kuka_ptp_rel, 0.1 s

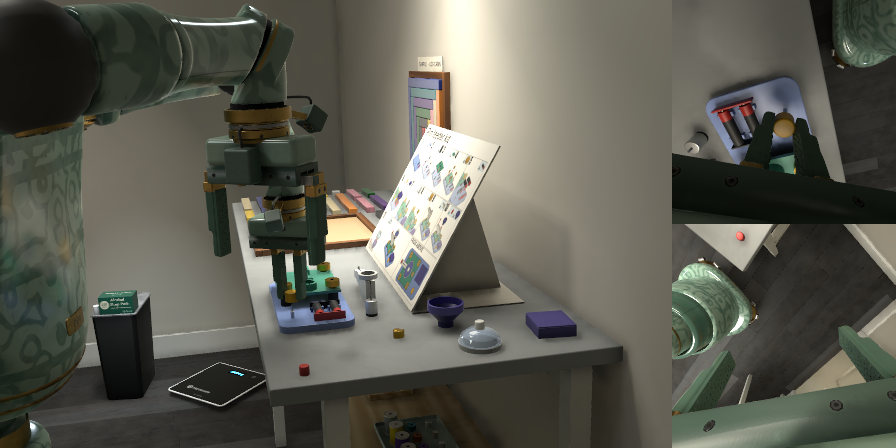R joints 112 43 -94 114 136 -110 43, 444 -173 216, 0 0 -100, 89 -46 0, 110. L joints 110 35 -123 113 108 -72 -14, 438 160 59, 1 -1 -100, -94 35 -1, 21. Torso joints 289. Base. Camera 533 -935 414, -2 97 -22, 100 1 -5

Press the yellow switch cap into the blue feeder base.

R: PTP_REL {A1 0.04, A2 -0.04, A3 -0.01, A4 0.03, A5 0.02, A6 0.00, A7 0.07}
L: PTP_REL {A1 0.02, A2 0.06, A3 -0.01, A4 0.06, A5 -0.04, A6 0.02, A7 0.00}
L: GRIP(0.0)
